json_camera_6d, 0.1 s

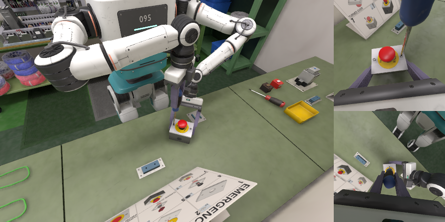R 38 -37 575, -3 65 76, 48 -66 58, 34. L 73 90 727, -19 95 24, -96 -22 15, 101. Base. Camera 638, 3 -65 -76
{"right": {"position": [0.038, -0.037, 0.575], "rotation": [-0.878, -0.381, 0.289, 0.477, -0.659, 0.581], "gripper": 0.034}, "left": {"position": [0.073, 0.090, 0.727], "rotation": [-0.197, 0.199, -0.960, -0.963, -0.224, 0.151], "gripper": 0.101}, "base": [0.000, 0.000, 0.000]}

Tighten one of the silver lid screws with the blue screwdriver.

{"right": {"position": [0.038, -0.036, 0.576], "rotation": [-0.551, -0.645, 0.528, 0.834, -0.404, 0.377], "gripper": 0.000}, "left": {"position": [0.073, 0.089, 0.727], "rotation": [-0.197, 0.200, -0.960, -0.963, -0.224, 0.151], "gripper": 0.091}, "base": [0.000, 0.000, 0.000]}
